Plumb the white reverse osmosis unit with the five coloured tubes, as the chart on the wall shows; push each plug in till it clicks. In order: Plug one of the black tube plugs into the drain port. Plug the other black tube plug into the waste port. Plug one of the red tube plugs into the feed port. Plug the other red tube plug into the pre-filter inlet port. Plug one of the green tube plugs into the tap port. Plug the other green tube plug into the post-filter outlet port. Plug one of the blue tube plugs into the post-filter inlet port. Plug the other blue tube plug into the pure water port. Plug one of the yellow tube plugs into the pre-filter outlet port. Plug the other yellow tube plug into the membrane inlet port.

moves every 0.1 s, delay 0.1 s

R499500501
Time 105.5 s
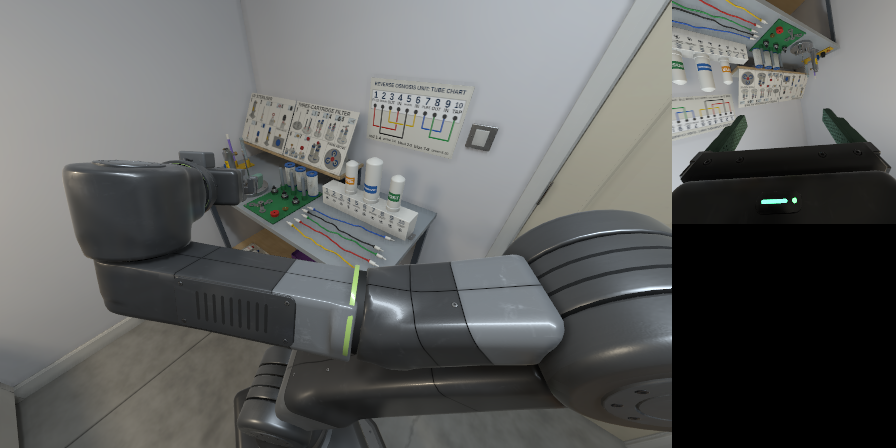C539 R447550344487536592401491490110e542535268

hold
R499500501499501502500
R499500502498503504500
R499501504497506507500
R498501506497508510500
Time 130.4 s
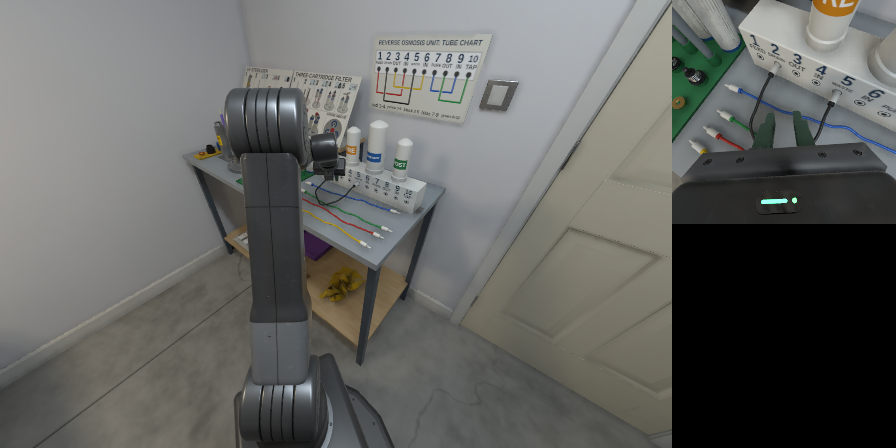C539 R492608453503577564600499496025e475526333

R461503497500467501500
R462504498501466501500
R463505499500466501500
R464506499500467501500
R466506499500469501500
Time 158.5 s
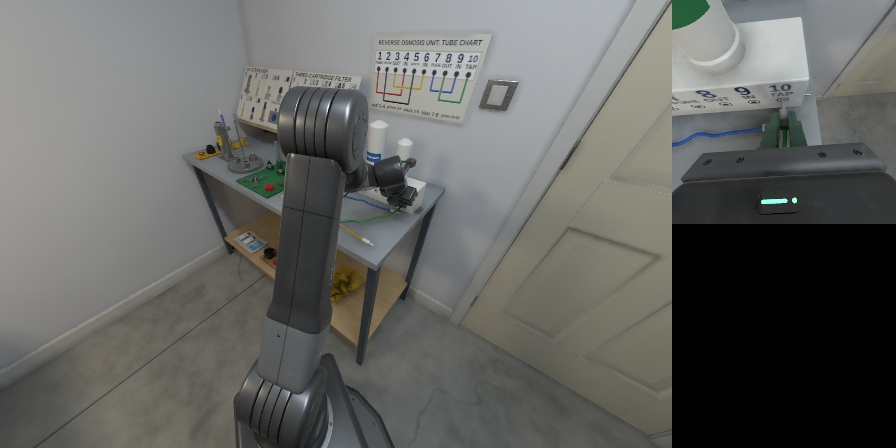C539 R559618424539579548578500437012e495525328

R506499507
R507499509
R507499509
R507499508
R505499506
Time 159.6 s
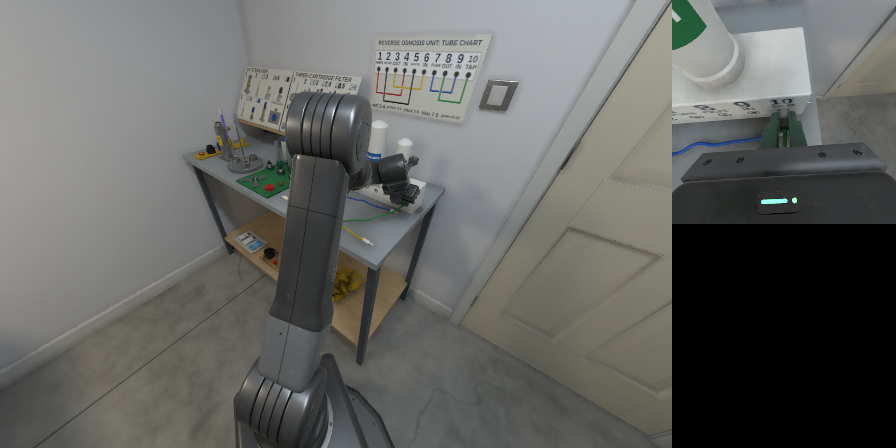C539 R561618427539579548578500437012e496527331

hold
R499498498
R499498498500500500514
hold
hold
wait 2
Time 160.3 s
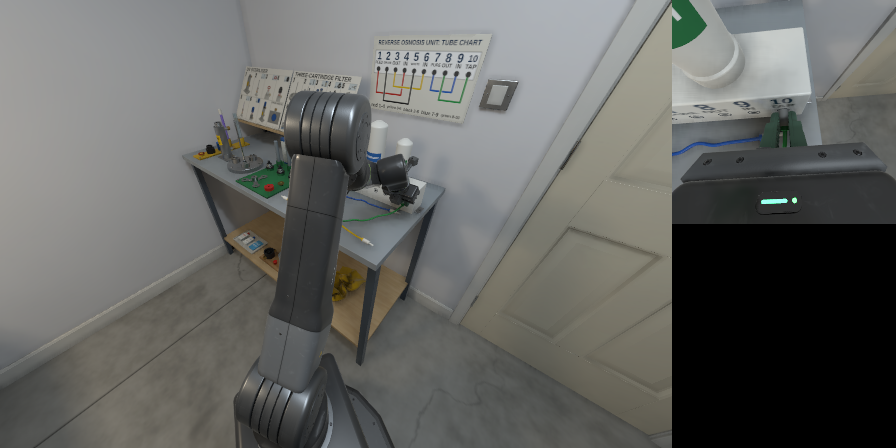C539 R561618426539579548578500437012e496526331

hold
R499498498
R493491495500499500500
R485482492500496500500
R472477490500488500500
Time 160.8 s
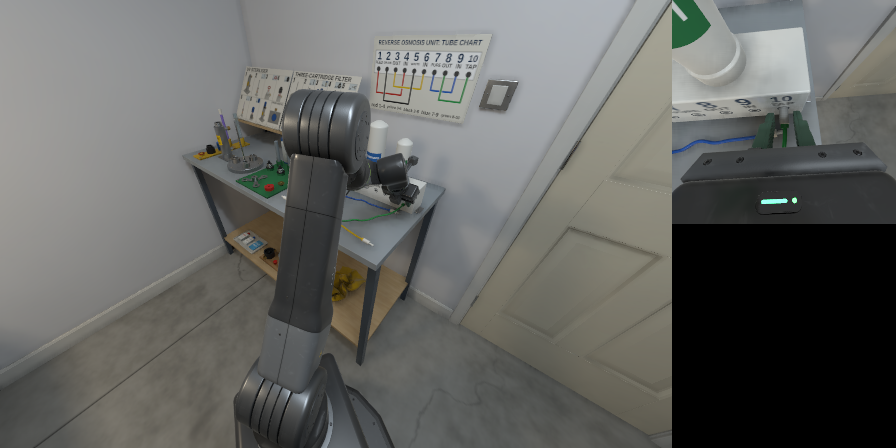C539 R560617425539579548578500437026e495525329

R460478490500481500500
R453483493500476500500
R450490497500473500500
R449495499500471501500
R449498500500470501500
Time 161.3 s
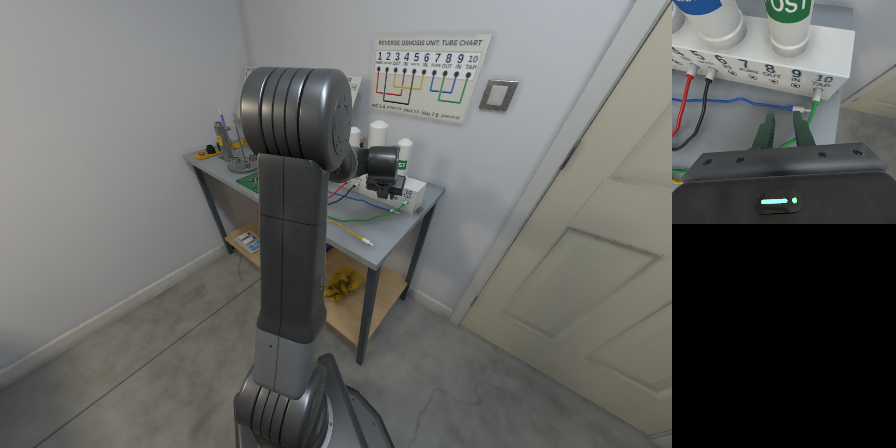C539 R540608422520578559595499468026e488518316

R450500502500470500500
R450502503500470500500
R450502503500470501500
R451503503500469501500
R451504504500469501500
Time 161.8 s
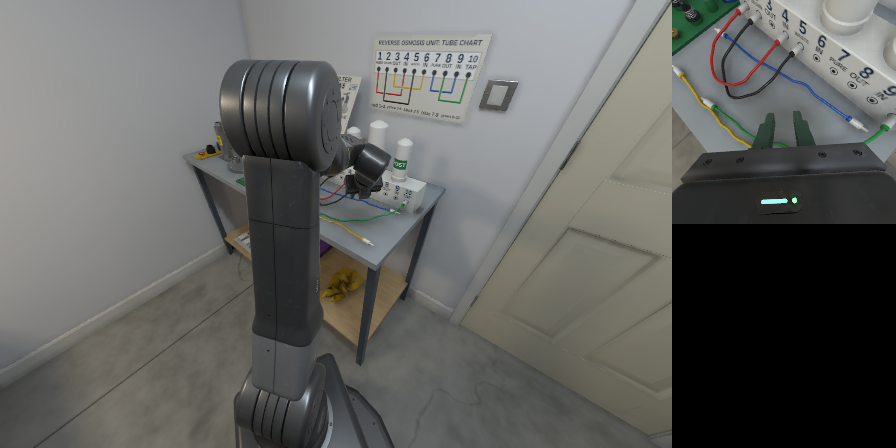C539 R513608423487578561598499521026e485517313

R452505505500470501500
R452506505500470500500
R454506505500470500500
R459506504500474501500
R466505503500478501500
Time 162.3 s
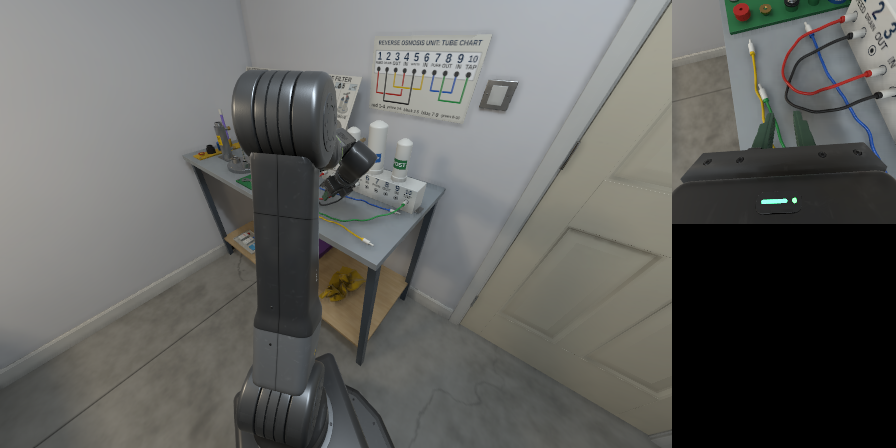C539 R488611425457578545572499570026e485520321

R474503502500483501500
R482502502500489500500
R491501500500494500500
R497500499
hold
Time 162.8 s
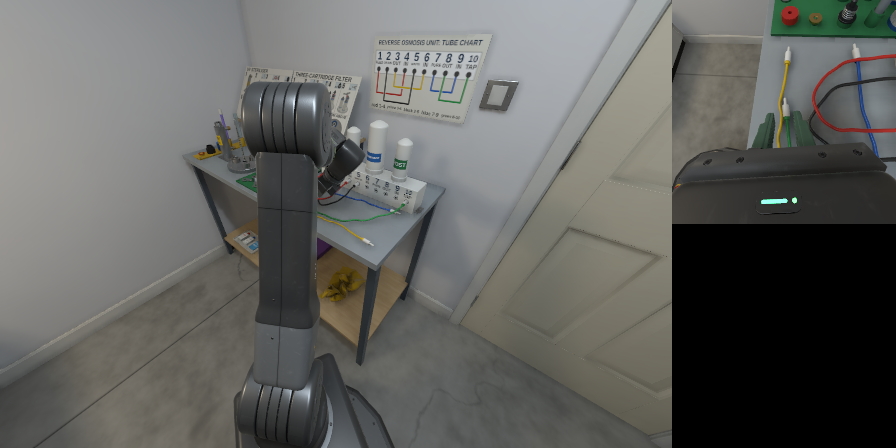C539 R476613427446578531550500586026e483523329

hold
R495506502500500500492
R491514506
R489521508
R490524508
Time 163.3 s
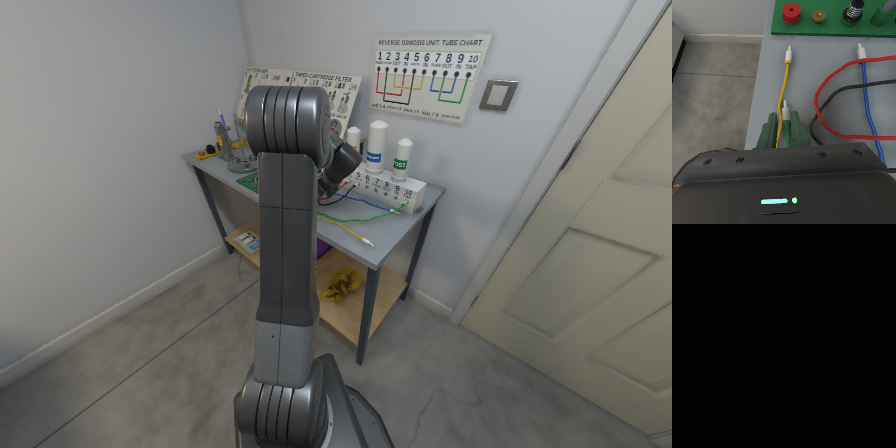C539 R474617429446578531550500587018e483525331

R493521505
R497516501
R499508499
R500503499
R502500504
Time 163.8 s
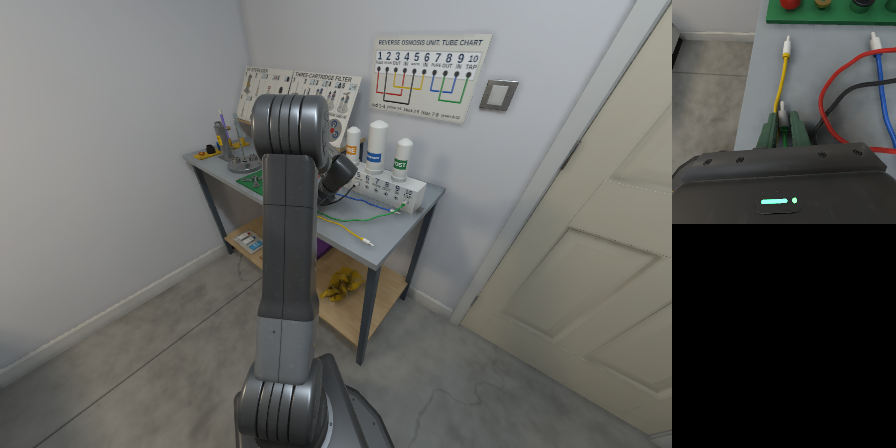C539 R471626431446578531550500587018e483528337

R505500508
R505500508
R504499505
R502501502
R502503500
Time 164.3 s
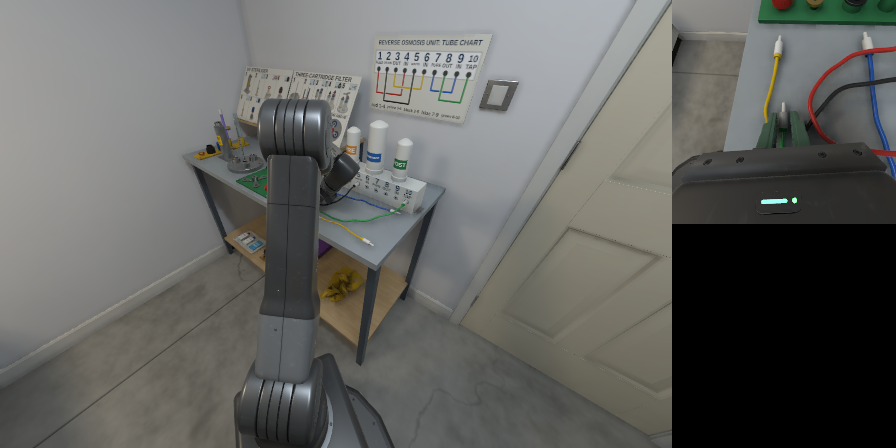C539 R473626434446578531550500587018e483530340

R501503499
R500501498500500500482
R500500498
hold
hold
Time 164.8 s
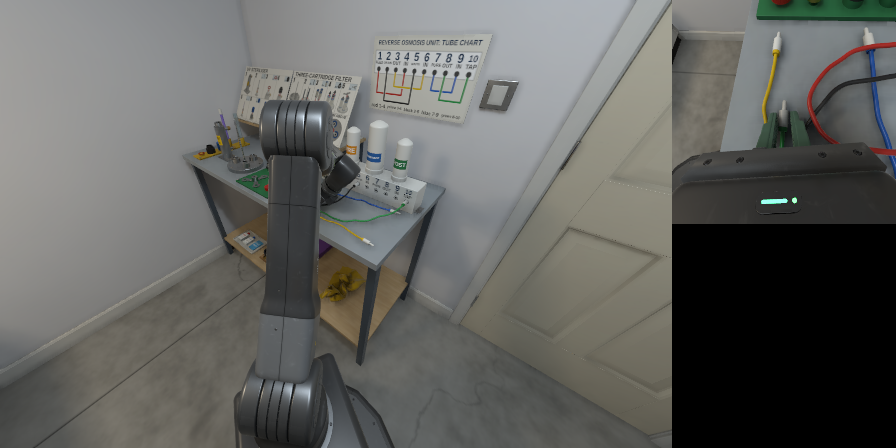C539 R474628434446578531550500587018e484530340

hold
hold
R500497499
R501488499500504500500
R504478498501509500500
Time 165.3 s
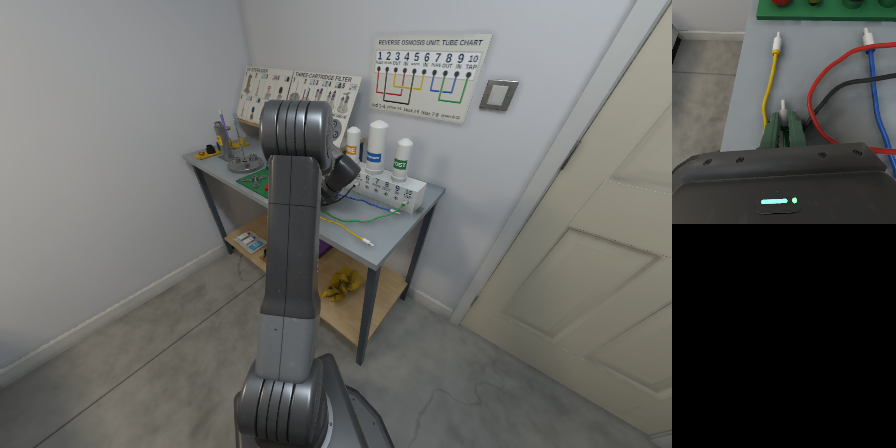C539 R474627434446578531550501586012e484530340

R511471495501517500500
R520470492500524500500
R527474490500529500500
R531481489500531499500
R533488489500532499500
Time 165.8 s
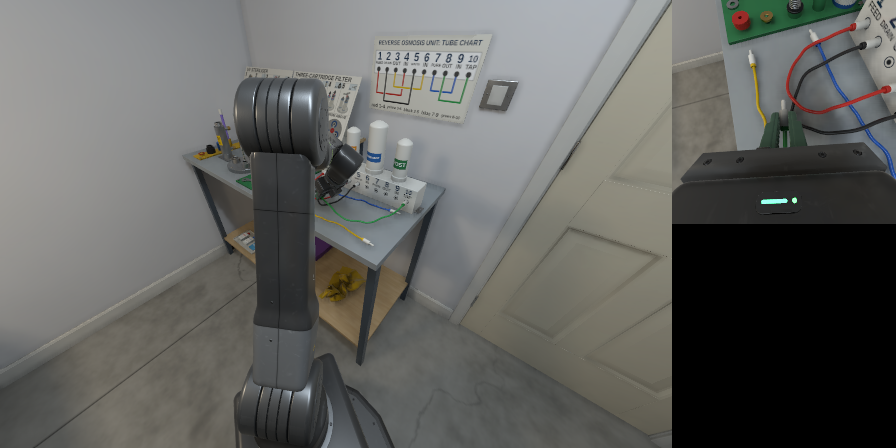C539 R484614431462578550580500560012e482522326

R534492488500532500500
R536495488500532500500
R538497489500531499500
R539499491500531499500
R539499493500532499500
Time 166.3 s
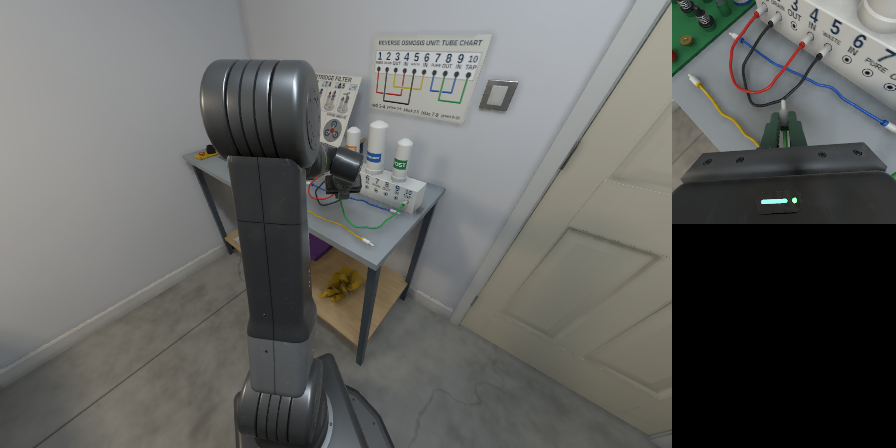C539 R503610426496578562600501506012e481517314

R541500496500532499500
R543503500500530499500
R545507507500528499500
R546510514500525499500
R542511518500520499500
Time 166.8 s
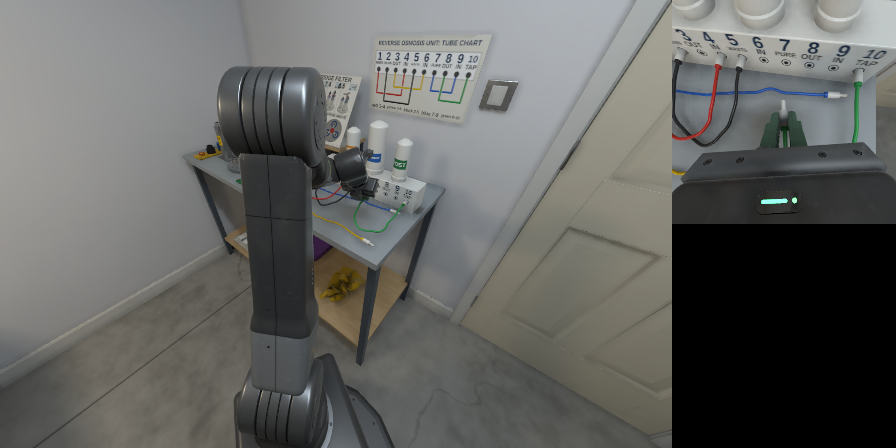C539 R526612427529578555588500453012e482519318

R535512518500515499500
R524511515500509500500
R515509511500504500500
R507504505
hold
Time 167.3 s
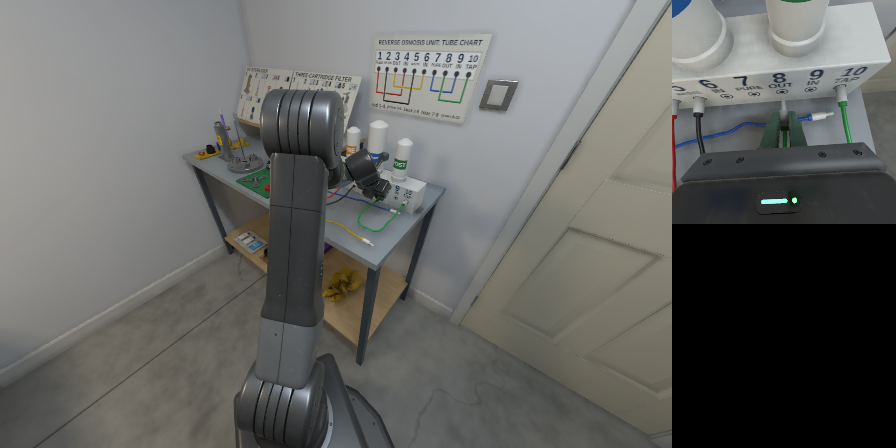C539 R540618435539578548578500437012e487526332

hold
hold
R502499502
R504499506500501500500
R505499507
R505499506
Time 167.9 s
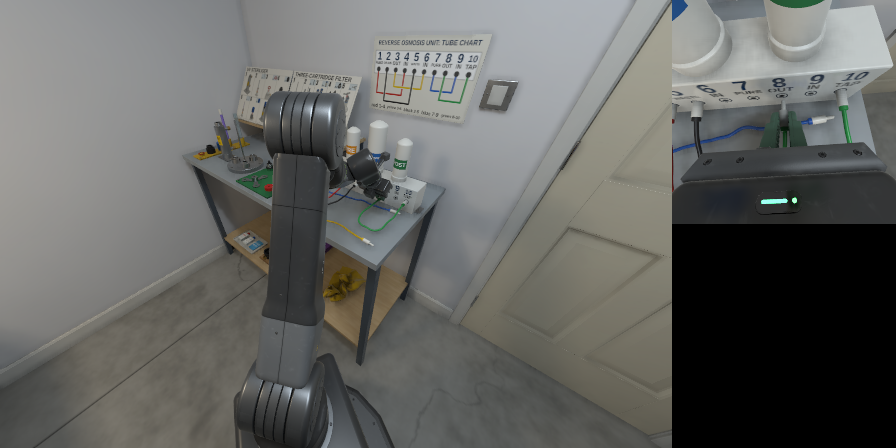C539 R541618436539578548577500437012e488527334

R506499506
R506499507
R507499508
R507499507
R506499507
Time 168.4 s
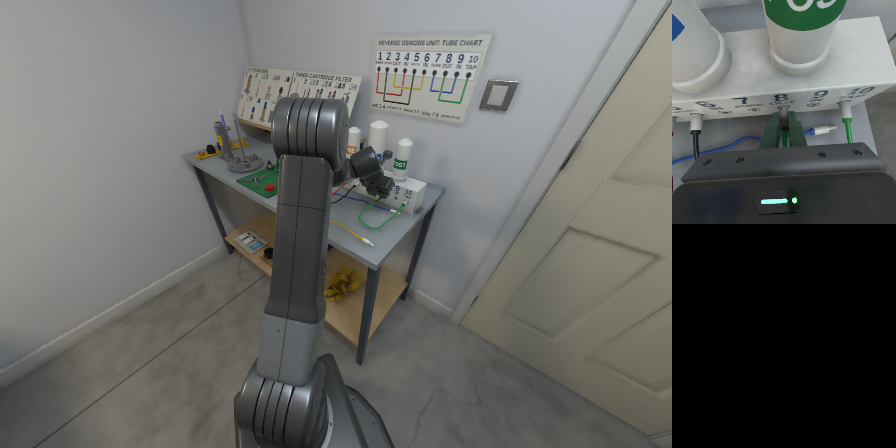C539 R544618440539579547577500436012e490529338

R505499506
hold
hold
R501499500
R498499497
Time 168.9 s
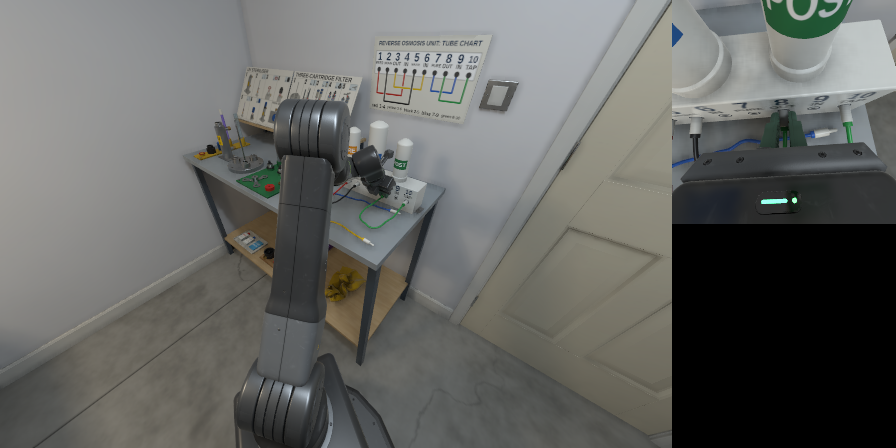C539 R545618441539579547577500437012e490530339

hold
hold
R499499497500500500500
hold
R499499497500500500518
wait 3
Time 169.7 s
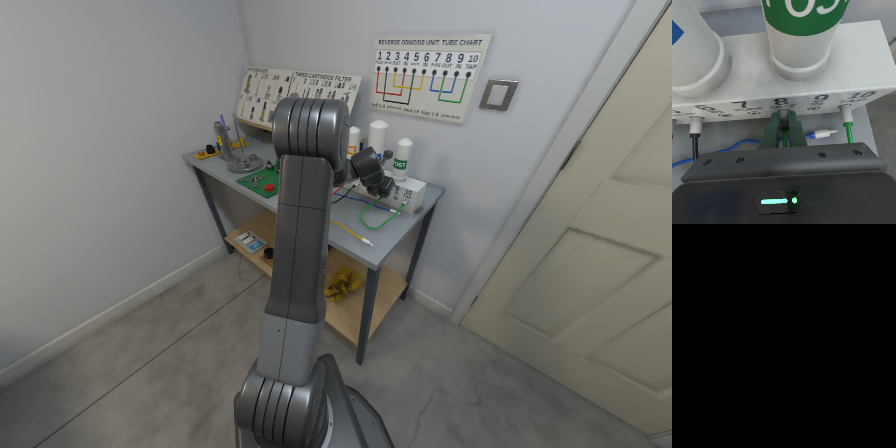C539 R544618440539578549578500437012e490529337

hold
hold
R498497498
R495489494500501500500
R492480488500503500500
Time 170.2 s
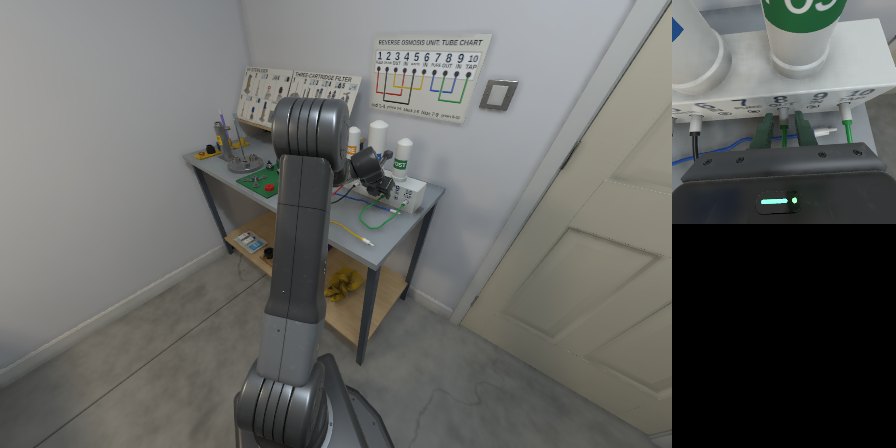C539 R544618440539578548578500437030e489529337

R490474480501511499500
R489475473501520499500
R492484474501527499500
R499495480501531499500
R507504488500532499500
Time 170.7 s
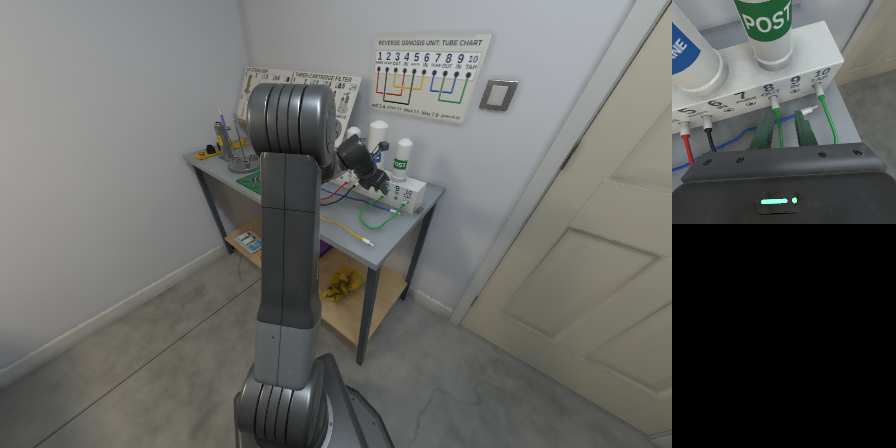C539 R540608430551577537558500419030e484524329

R511508493500531498500
R512509497500528498500
R511509499500524499500
R510507500500518499500
R507504500500512499500
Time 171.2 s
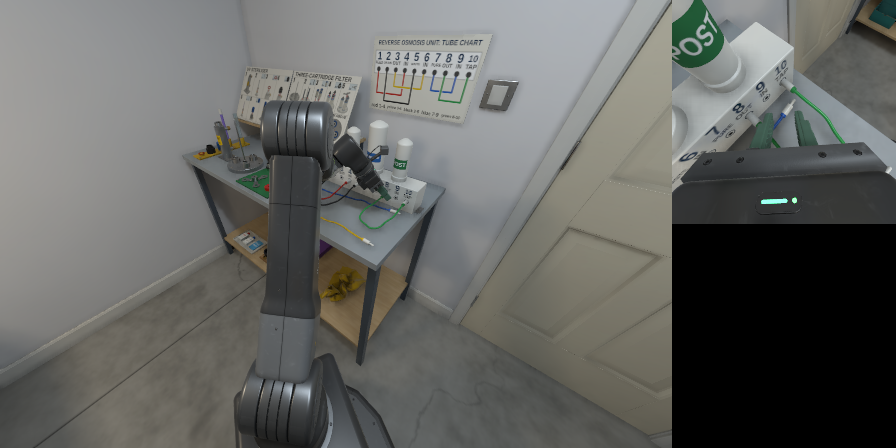C539 R545612427565576506509500400030e484532342

R503501499
hold
hold
hold
R502504500500501500500
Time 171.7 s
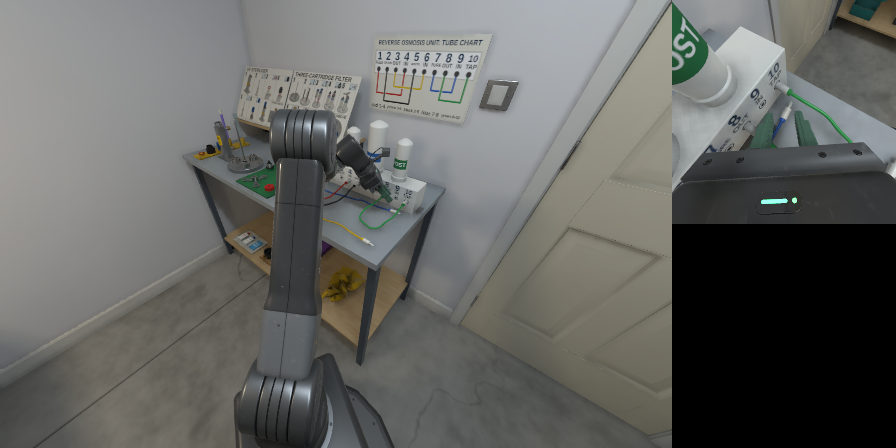C539 R547613427566576499498500400030e485535346

R505511499
R508518499500502501500
R509521498
R509522498501501501500
R507519498501501501500
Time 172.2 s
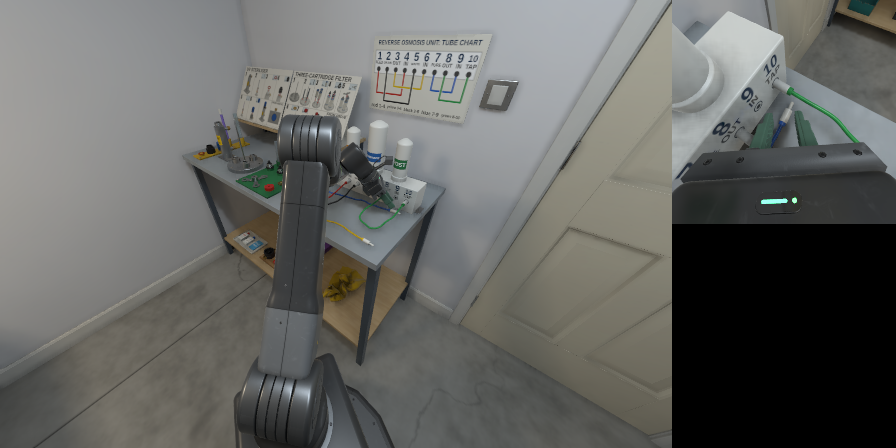C539 R550621427565576497496500400030e487538349

R505514498
R503509499
R502505499500500500500
R501502499500500500470
R500500499
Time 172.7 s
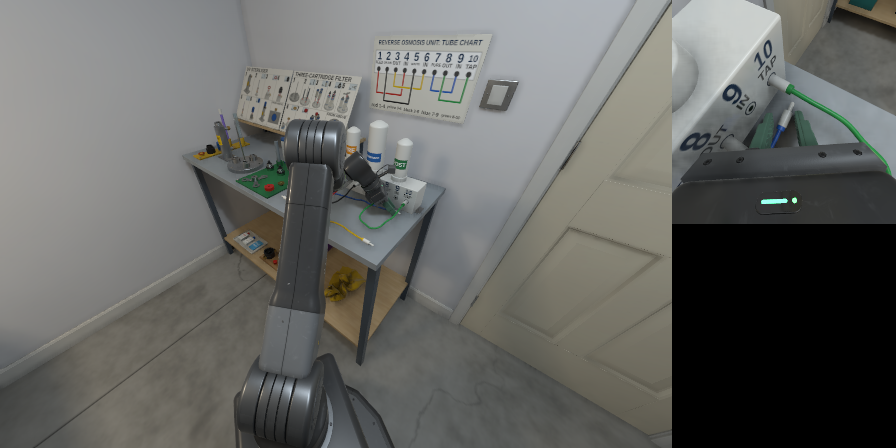C539 R553628427564577497495500400030e489540352

hold
hold
hold
hold
hold
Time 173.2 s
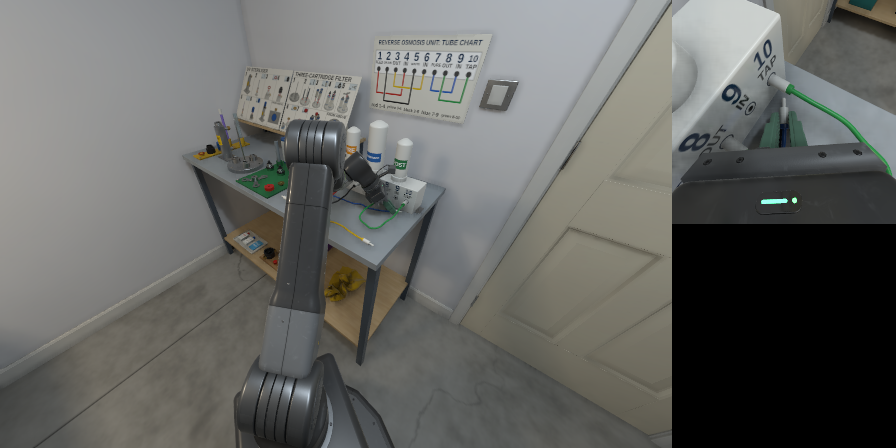C539 R553628427564577497495500400013e489540352

hold
R498498498
R491494495500498500500
R482489493500494500500
R475483491500487500500
R473480491500481500500
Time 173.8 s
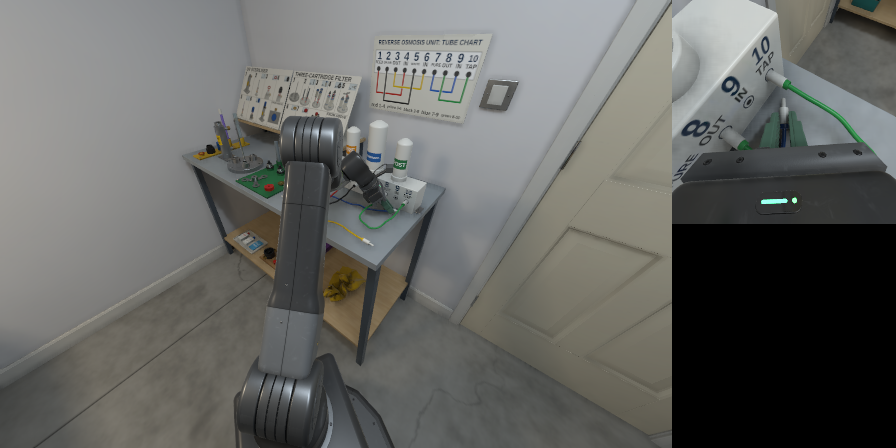C539 R549626425564577499499500400012e487537349

R479481494500477500500
R487486498500475500500
R495490499500474500500
R499493499500473500500
R503496499500473501500
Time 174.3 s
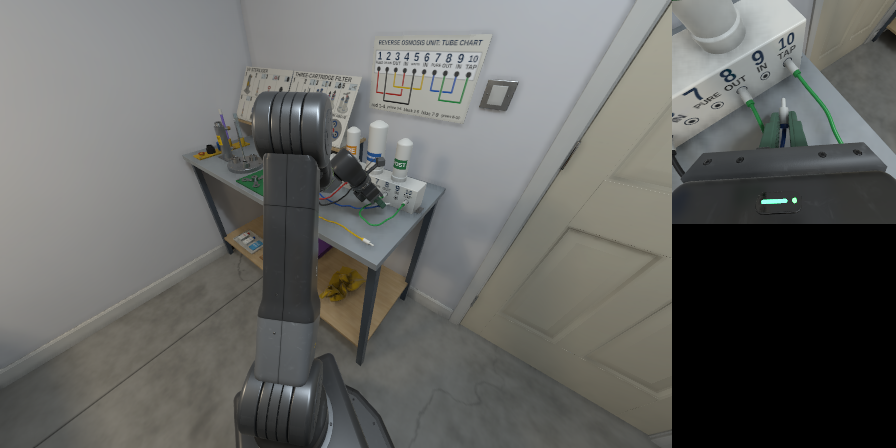C539 R540618423559576525539500408012e484526333

R507498500500474501500
R513500503500478500500
R517502507500483500500
R516502510500489500500
R512501510501495500500
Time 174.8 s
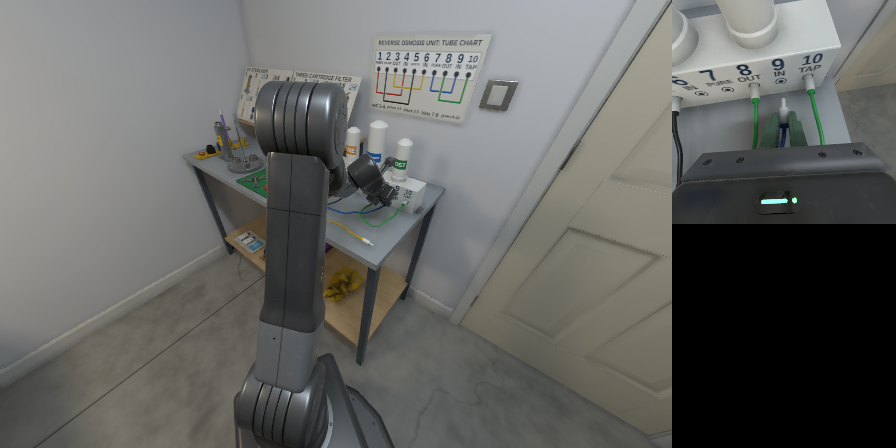C539 R545618425543577547574500433012e489523327

R506499506
R502499501500499500500
hold
hold
hold
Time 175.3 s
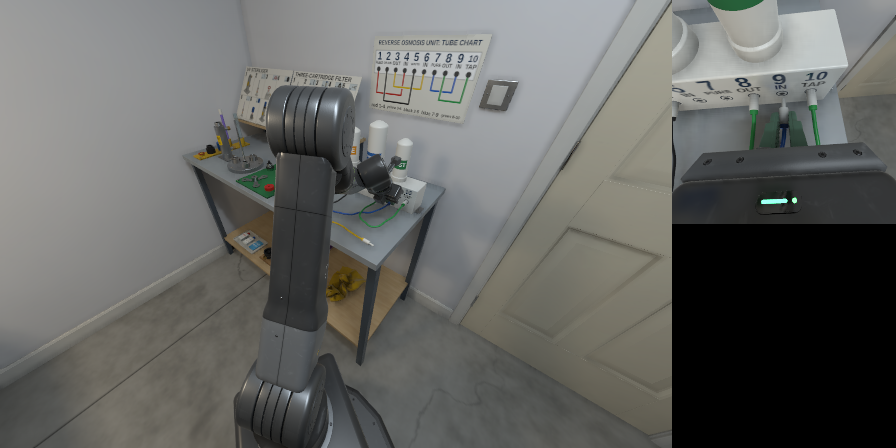C539 R549618428540577550578500437012e491525329

hold
hold
hold
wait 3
R501499502500499500500
R503499505500497500500
